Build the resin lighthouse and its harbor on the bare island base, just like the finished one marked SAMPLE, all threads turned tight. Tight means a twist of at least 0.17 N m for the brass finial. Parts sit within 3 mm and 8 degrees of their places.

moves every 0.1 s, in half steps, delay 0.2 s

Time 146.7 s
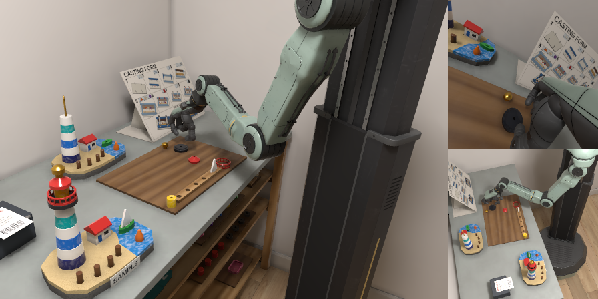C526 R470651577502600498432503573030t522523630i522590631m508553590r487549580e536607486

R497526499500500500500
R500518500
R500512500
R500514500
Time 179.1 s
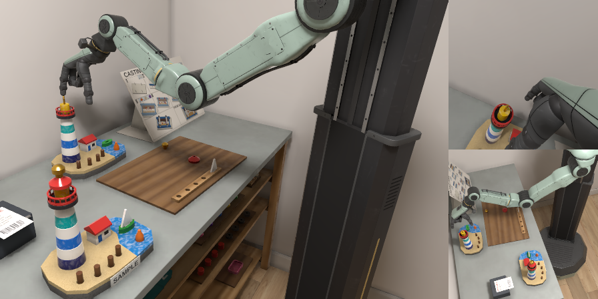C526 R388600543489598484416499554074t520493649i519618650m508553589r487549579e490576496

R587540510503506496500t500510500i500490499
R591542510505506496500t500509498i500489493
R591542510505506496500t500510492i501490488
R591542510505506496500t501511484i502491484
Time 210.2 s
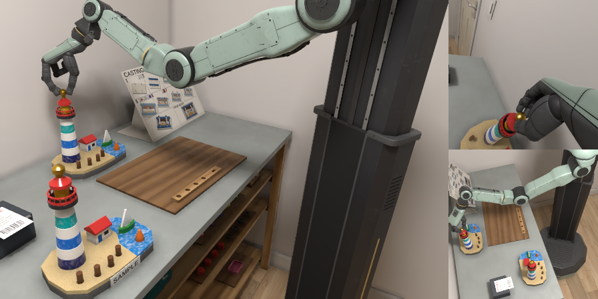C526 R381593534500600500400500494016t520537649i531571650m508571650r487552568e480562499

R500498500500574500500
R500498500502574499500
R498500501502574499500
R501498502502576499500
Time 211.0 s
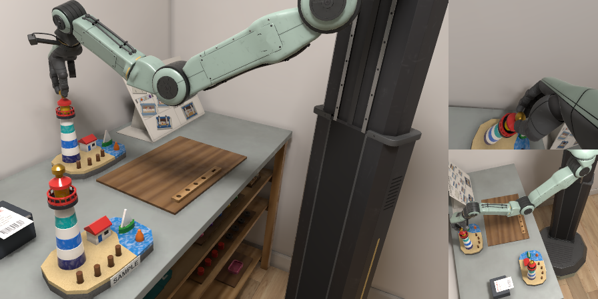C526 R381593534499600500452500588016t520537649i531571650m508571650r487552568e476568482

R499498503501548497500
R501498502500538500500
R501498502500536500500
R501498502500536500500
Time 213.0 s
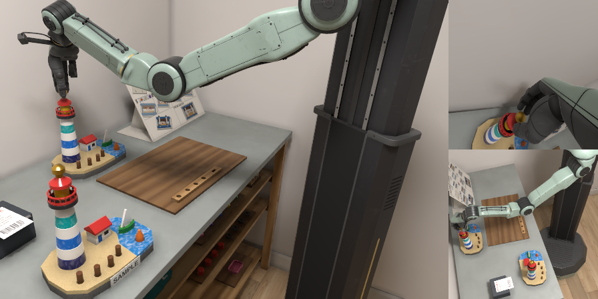C526 R381593533500600501455499589031t520530649i531579650m508580650r487550572e473565480

R503500501498426501500
R501500502498426501500r500499503
R500500500498426501500
R500500500497428499500
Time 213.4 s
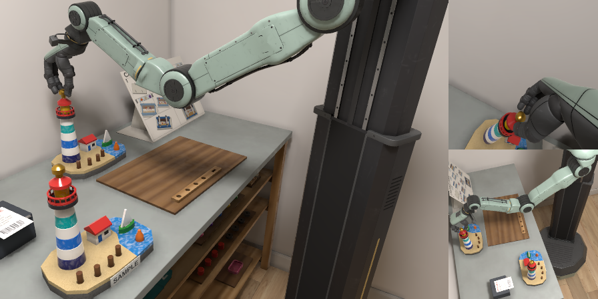C526 R382593533500600501414499551029t520532649i531580650m508580650r487549579e480571487

R501500502497428499500
R501500502498428501500
R501500502498436501500
R501500502497452499500
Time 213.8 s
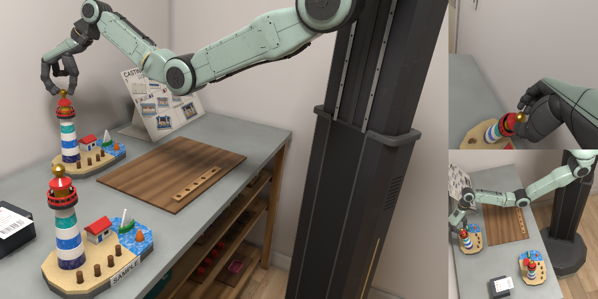C526 R381593534500600501400500497029t520533649i531580650m508580650r487548580e481566496

R500500500497462499500
R500500500498466501500
R500498500500466500500
R502498499500474500500
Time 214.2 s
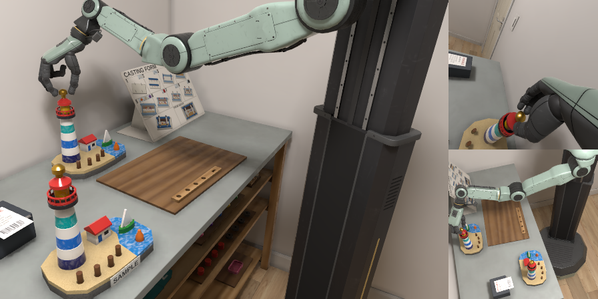C526 R381593534500600500409500458029t520533649i531580650m508580650r487548580e477550504

R502498499500488500500
hold
hold
R499498498500502500500t500502500i500498500m500498500
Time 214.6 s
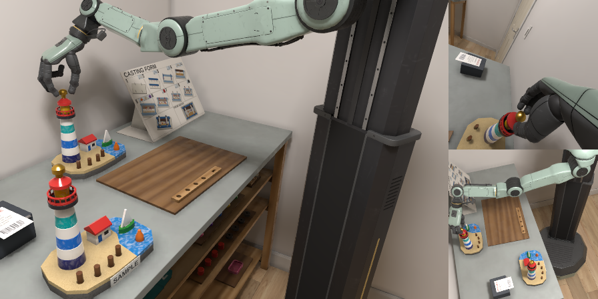C526 R382593534500600500415500447029t520533649i531580650m508580650r487548580e476543506

R500500500500504500500t500505500i500495500m500495500
R500500500500508500500i500495500m500495500
R502500499500512500500t499505500i500494500m500495500
R501500497500524500500t500505499i499498499m500498499
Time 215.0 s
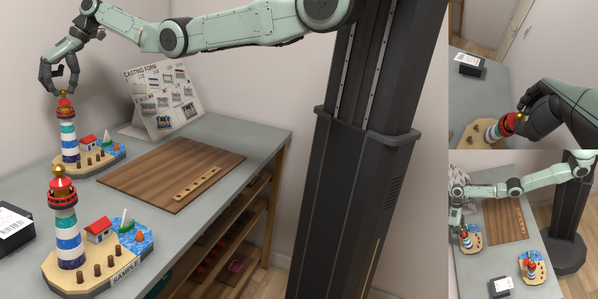C526 R381593534500600500414500449022t520536649i531577650m508576650r487548580e476544506

R501500497500538500500t501514496i498494498m499494497r500500497
R502500499500550500500t503522492i498491496m499490495r500500496
R499500498500558500500m499491496
R499500498500562500500t504522492i499488496m500489495r500500496
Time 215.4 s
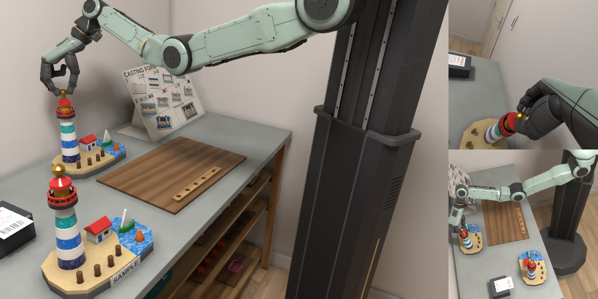C526 R382593534500600500405500470017t519538648i530575650m508574649r487548578e478554503

R499498498500566500500t504523492m500489496
R497498499500570500500i498487496r500500497
R496498497502572499500r500501497
R499498498502574499500i497488497r500501497
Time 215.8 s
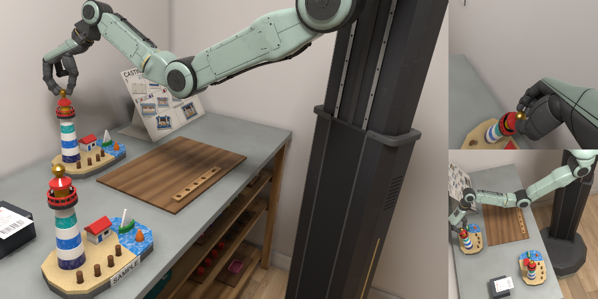C526 R382593534500600499402500519016t519539648i532574649m508573649r487548573e482567495

R499500498502574499500
R497500499502576499500t504521493i498489497m499491496r500501497
R497500499502576499500t504520494i498490497m499492497
R497500499502574499500t503518494i498491497m500493497r500501498
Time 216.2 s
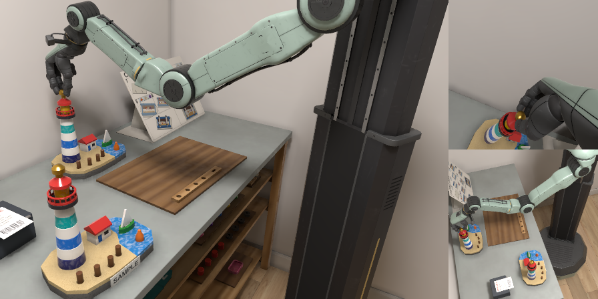C526 R382593533500600499427500569016t519539648i531574650m508573649r487549570e480571486

R497500499501572497500t503517495r500502499
R497500499501560497500t503516495i499492497m500494498
R498500501502546499500
R498498501500538500500
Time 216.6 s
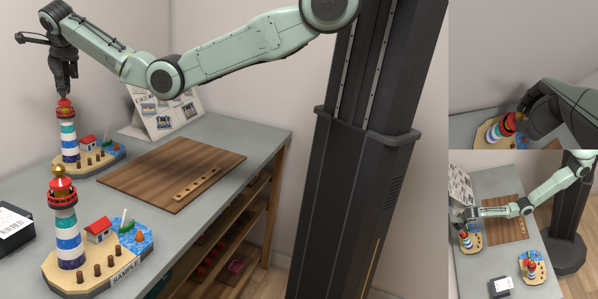C526 R382593533499600500475500597016t519538648i530574650m508573649r487551568e473564480

R498500501499536498500t504517495
R498500501499536498500
R498500501499532498500
R498500501502518499500
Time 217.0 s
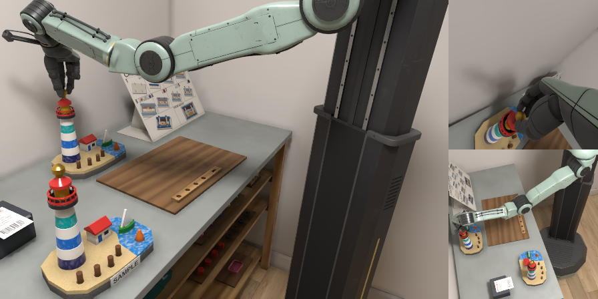C526 R381593533500600500505500600016t519538648i531574650m508573649r487552568e466553478

hold
hold
R498500501499496498500t503512497i499494498m500496498
R498500501499492498500t501503500i500499500m500499500
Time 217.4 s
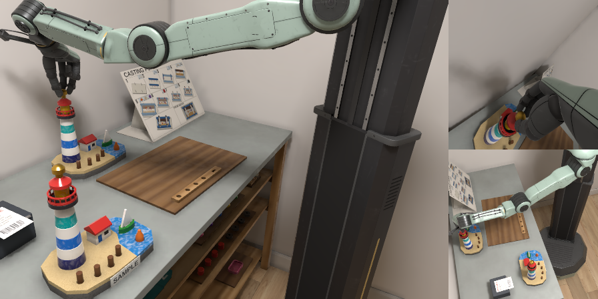C526 R381593533500600501517499599016t519538648i531574650m508573649r487552568e463544478

R498500501498478501500t500499500i500501500m500501500
R500500500498464501500
R500500500500454500500t500500499i500501500m500501500
R500500500502446499500t500499500i500501500m500501500
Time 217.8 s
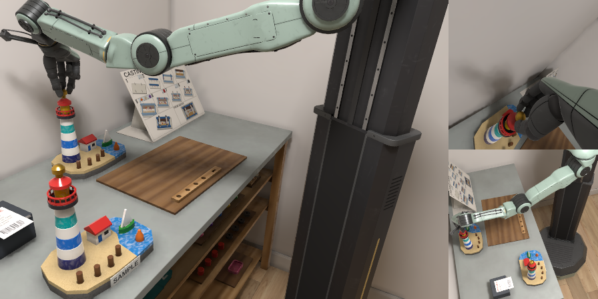C526 R381593533500600500501500600020t519536649i531575650m507574650r487552568e466553478

R503500501500442500500t500497500i500504500m500504500
R503500501500438500500t500496500i500503500m500504500
R503500501500430500500t500497500m500504500r500499502
R500502500498426501500i500501500r500498506
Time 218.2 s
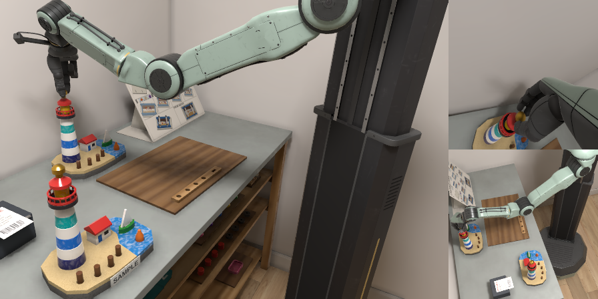C526 R381593533500600500464500593024t519535649i531577650m507577650r487552568e472563480

R501502502498426501500r500497508
R501500502498426501500m501500500r500498508
R501500502498426501500r500499506
R501500502498426501500
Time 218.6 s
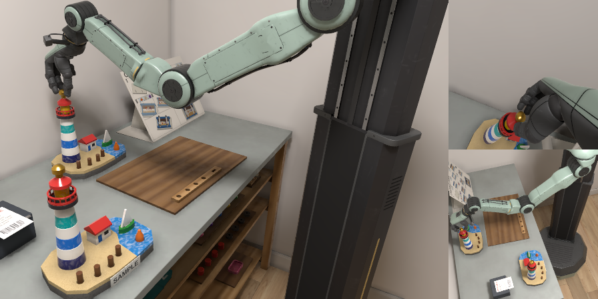C526 R382593533500600501419500559028t519532649i531579650m508580650r487549574e479571485

R501500502498426501500r500500502
R501500502498428501500
R500498500497430499500
R500500500497442499500i500501500
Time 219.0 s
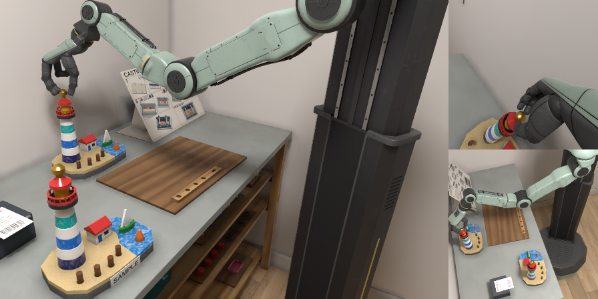C526 R382593534500600501400500506028t519532649i531579650m508580650r487549579e482568494

R500498500498456501500
R502500499498464501500
R500500500499466498500
R500500500499466498500
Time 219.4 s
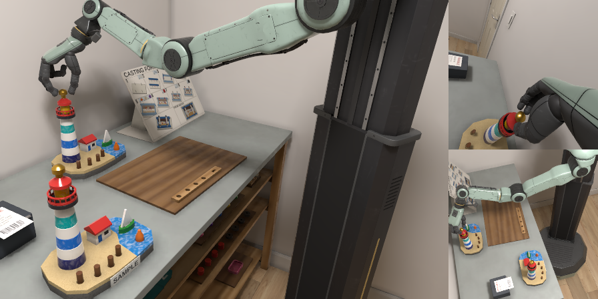C526 R381593534499600501406500465029t519532649i531580650m508580650r487549580e479556502

R500498500500476500500
hold
R502498499
hold
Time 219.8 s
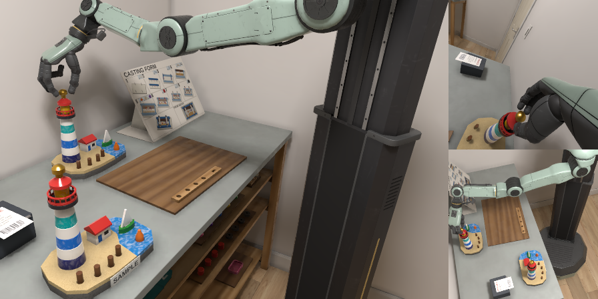C526 R382593534500600500416500446029t519532649i531580650m508580650r487549580e476543506

hold
R500500500500502500500t501501500i500499500m500499500
R500500500500506500500t501504500i500496500m500495500
R500500500500508500500t500505500i500495500
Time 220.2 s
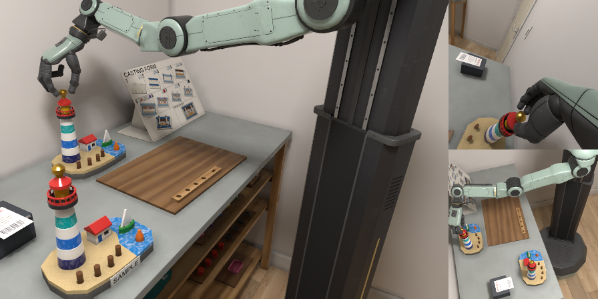C526 R382593534500600500415500447029t519532649i531580650m508580650r487549580e476543506

R501500497500510500500t500504500i500495500m500495500
R501500497500524500500t500504500i499496500m500497500
R502500499500538500500t501503499i499499499m500498499
R502500499500550500500t502511496i499496498m499495497r500500497
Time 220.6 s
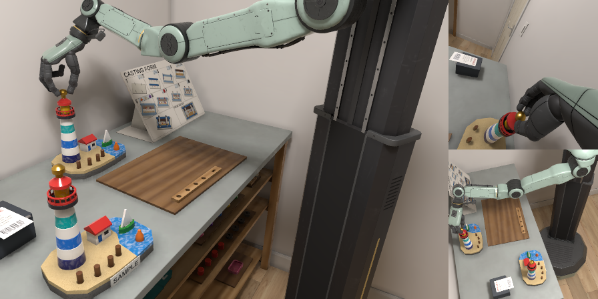C526 R382593534500600500410500457020t519536649i531575650m509575650r487549580e477550504

R500500500500558500500t502519493i499492497m499490495r500500496
R499498498500562500500t503523492i498489497m499488495
R499498498500566500500r500500497
R499498498500570500500r500500497
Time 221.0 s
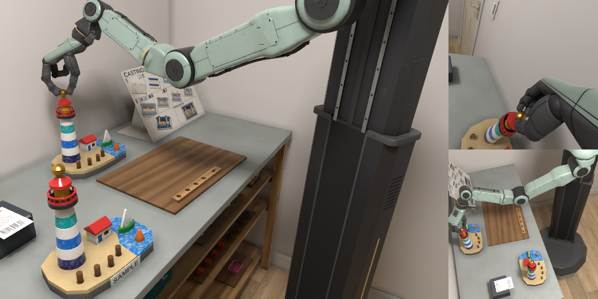C526 R382593534500600500400500493016t520539647i531574649m508574649r487549576e480562499

R499498498502572499500r500500497
R499498498502574499500r500501497
R499498498502574499500t502522493r500501497
R499498498502574499500
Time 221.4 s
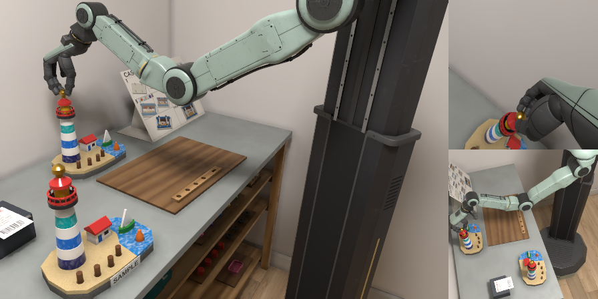C526 R382593533500600499411500545016t519539648i530574649m508573649r487549573e481570490

R498498501502574499500r500501497
R498498501502574499500
R498498501501572497500
R498498501501560497500t503521493m500490496r499501499
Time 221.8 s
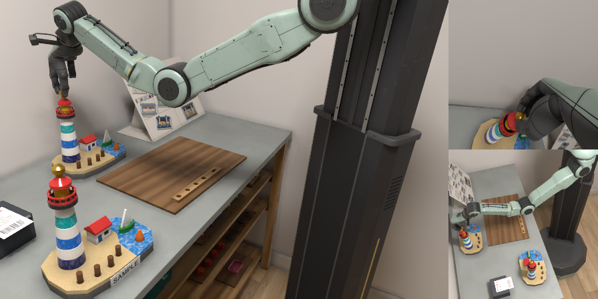C526 R382593533499600500450500587016t519539648i530574649m508573649r487550569e477569482

R500498500502544499500
R500498500500538500500
R498498501499538498500
R498500501499536498500t502518494i499492497m499492496
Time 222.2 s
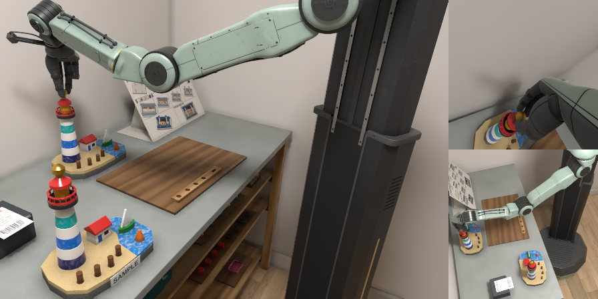C526 R381593533499600500490500600016t519539648i530574649m508573649r486551568e469559479

R500498500500532500500t503520493i499491497m499491496
R500498500500518500500
Rt502516495i499492498m500492497
Rt502515495i499493498m500493497
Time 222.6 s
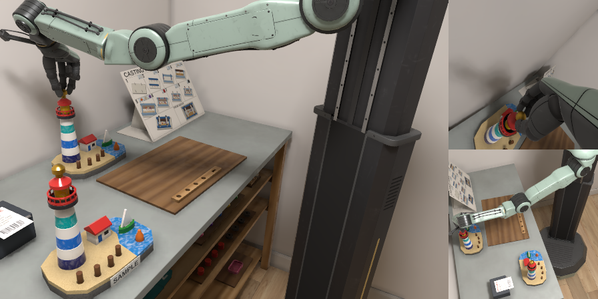C526 R381593533500600500516500599016t519539648i531573649m507573649r486551568e463546478

Rt502516495m500492497
Rt502514496i498494498m500493497
Rt502513496i499494498m500494497
R501498502500498500500t501506498i500497499m500497499
R501498502500496500500t500500499i501500500m499500500
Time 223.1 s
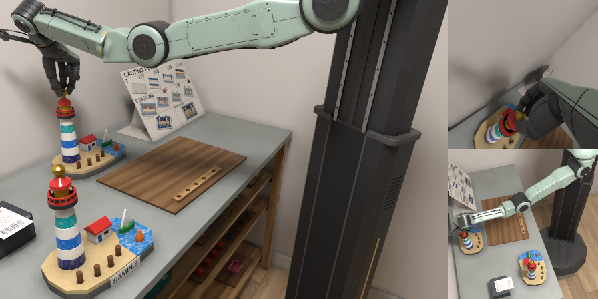C526 R381593533500600500516500599016t519539648i531574650m508573649r486551568e463544478

R500500500500484500500t500499500i500501500m500501500
R500500500500468500500i500501500
R502500499500458500500i500502500m500502500
R502500499500450500500t500499500i500502500m500502500
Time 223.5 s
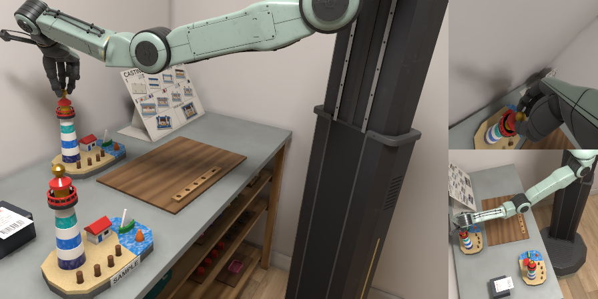C526 R381593533500600500507500600019t519536648i531574650m507574650r486551568e464548478

R503500501500442500500t500497500i500503500m500504500
R503500501500438500500m500503500
R502500499500434500500i500502500r500499502
R501500502498430501500i500502500m501501500r500499506
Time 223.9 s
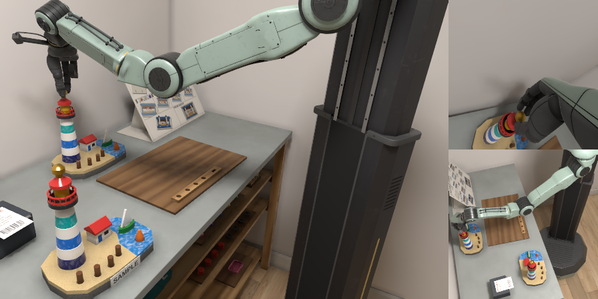C526 R381593533500600500466500594024t519534648i531577650m507578650r486551568e472562479

R500502500498426501500r501497508
R500500500498426501500i499501500r501498508
R501500502498426501500r501499506
R501500502498426501500
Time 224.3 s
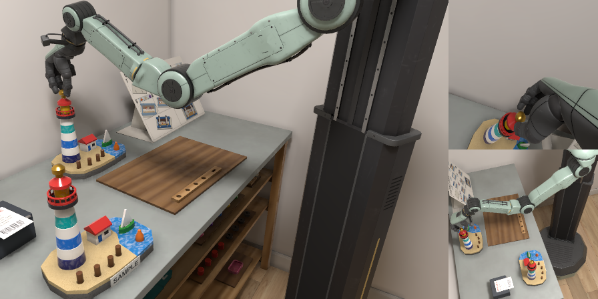C526 R382593533500600501422500563027t519533648i531579650m508579650r486549575e479571485

R501502502498426501500
R501500502498428501500
R500500500497428499500
R500500500497436499500
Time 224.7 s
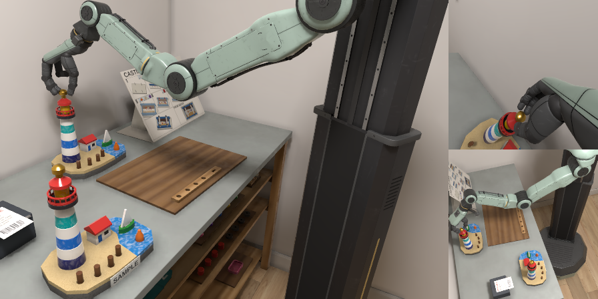C526 R382593534500600501401500510027t519533648i530579650m508579650r487549579e482568494

R501498502498452501500
R502498499498462501500
R502500499497466499500
R500500500499466498500
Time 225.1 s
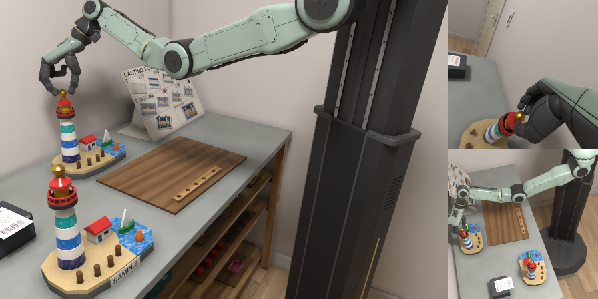C526 R382593534499600501407500464027t519533648i530579650m508579650r487549579e479554503

R500498500500474500500
R500498500500488500500
hold
hold
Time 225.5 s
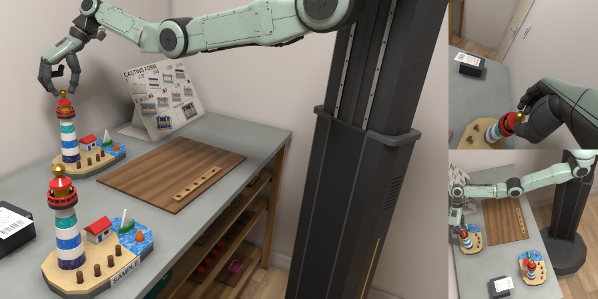C526 R382593534500600500415500447027t519533648i530579650m508579650r487549579e476543506

hold
R499500498500502500500t501502500i500498500m500497500
R499500498500504500500t501503500i500496500m500495500
R502500499500508500500
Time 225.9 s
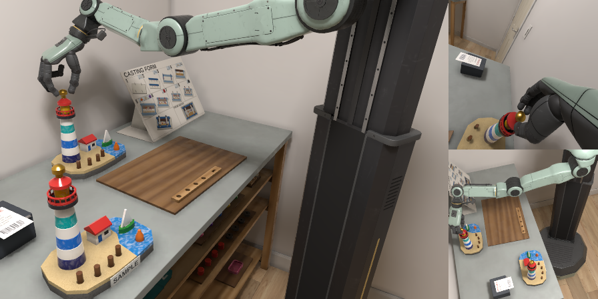C526 R382593534500600500415500447027t519533648i530579650m508579650r487549579e476543506

R502500499500512500500t500503500i500496500m500496500
R502500499500524500500i500496500m500500501
R502500499500538500500t500503501i500501500
R501500497500550500500t501506499i500498499m500496498r500500499
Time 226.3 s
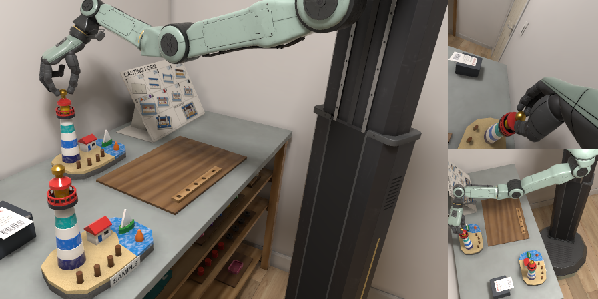C526 R382593534500600500411500454020t519536648i531575650m508575650r487549579e477547505

R500500500500558500500t502515496i499493498m499490496r500500497
R500500500500562500500t503522492i498488497m499487494r500500496
R499500498500564500500
R499500498500568500500t503522492i498488496m500487495r500500497
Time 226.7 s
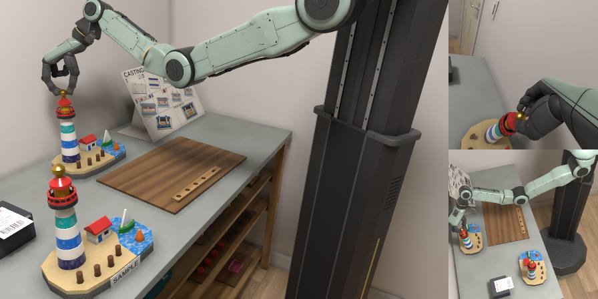C526 R382593534500600500400500493017t519539648i531574650m508574650r487549577e480562499

R499500498502572499500m500488496r500500497
R499500498502574499500t503521493r500500497
R499500498502576499500i498490497m499489495r500501497
R499500498502576499500t503519494i498491497m499490496r500501497
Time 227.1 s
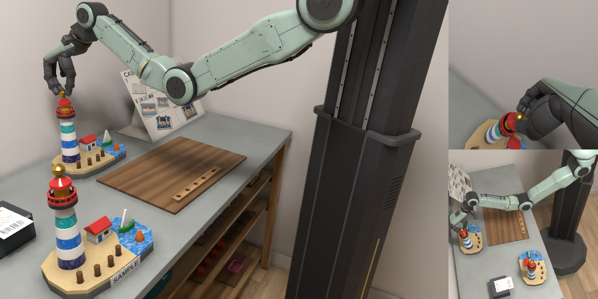C526 R382593534499600499414500551016t519539648i531573650m508573650r487549573e481571488

R499500498501574497500t503517495m499491496r500501497
R499500498501574497500t502516495i499492498r499501497
R497500499501572497500
R499500498502560499500m500492497r499502498
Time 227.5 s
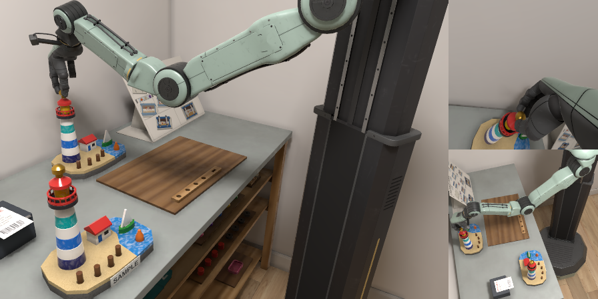C526 R382593533499600500450500587016t519538648i531573650m508572650r487550569e477569482

R500500500502544499500t503515496
R500500500499538498500i498493498
R498500501499538498500t503514496m500493497
R497500499499536498500i499494498
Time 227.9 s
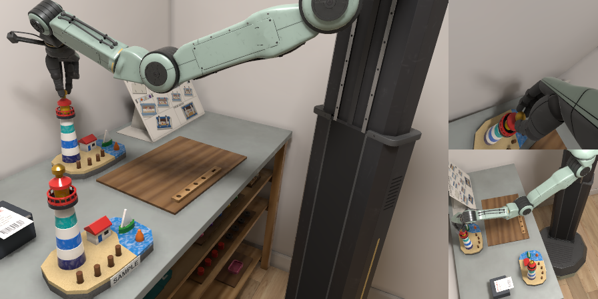C526 R381593533499600500490500600016t519538648i531573650m508572650r486552567e469559479

R499500498500532500500t502513496
R500500500500518500500
hold
Rt503515496
